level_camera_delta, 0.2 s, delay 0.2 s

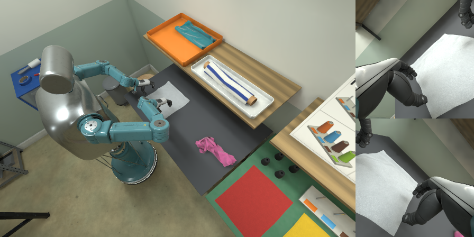R -228 988 667, 6 100 4, 80 -8 60, 61, tips 15 9 125, 21 85 125, 4 85 125. L -358 990 845, 6 100 5, -80 8 -60, 59, tips 15 -10 124, 21 -84 125, 4 -84 125. Base. Camera 1073, -11 86 50, 99 13 0

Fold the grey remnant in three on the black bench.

R511505519500500501508t500496500i500504500m500504500 L520503506499500500507t500504500i500497500m500497500 B500500500
